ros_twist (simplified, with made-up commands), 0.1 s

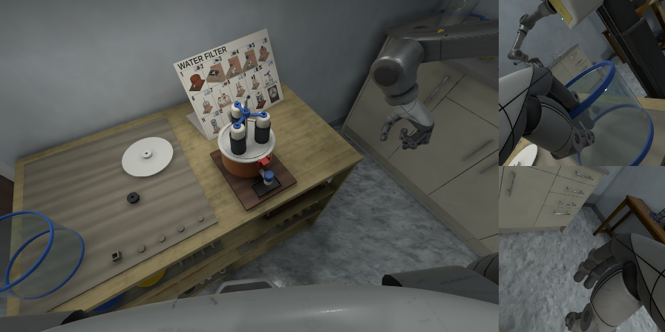R 490 -463 206, 0 0 -100, -51 -86 0, 42, tips 14 22 134, 26 79 135, 7 80 135, -11 44 71. L 309 605 151, -7 -39 -92, 16 91 -39, 0, tips 17 -41 134, 24 -57 134, 7 -57 135, -11 -65 131. Base. Head -6 56. Camera 126 -5 668, 56 -6 -83, -10 -100 0

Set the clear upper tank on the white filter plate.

right_twist: {linear: {x: 0.000, y: 0.000, z: 0.000}, angular: {x: 0.00, y: 0.00, z: 0.00}}
right_gripper: {position: 0.042}
right_thumb: {thumb_x: 0.000, thumb_y: 0.000, thumb_z: 0.000}
right_index: {index_x: 0.000, index_y: 0.000, index_z: 0.000}
right_middle: {middle_x: 0.000, middle_y: 0.000, middle_z: 0.000}
right_ring: {ring_x: 0.000, ring_y: 0.000, ring_z: 0.000}
left_twist: {linear: {x: 0.038, y: -0.083, z: 0.059}, angular: {x: 0.00, y: 0.01, z: 0.09}}
left_gripper: {position: 0.000}
left_thumb: {thumb_x: 0.000, thumb_y: 0.000, thumb_z: 0.000}
left_index: {index_x: 0.000, index_y: 0.000, index_z: 0.000}
left_middle: {middle_x: 0.000, middle_y: 0.000, middle_z: 0.000}
left_ring: {ring_x: 0.000, ring_y: 0.000, ring_z: 0.000}
cmd_vel: {linear: {x: 0.000, y: 0.000}, angular: {z: 0.00}}
head: {pan: 0.00, tilt: 0.00}
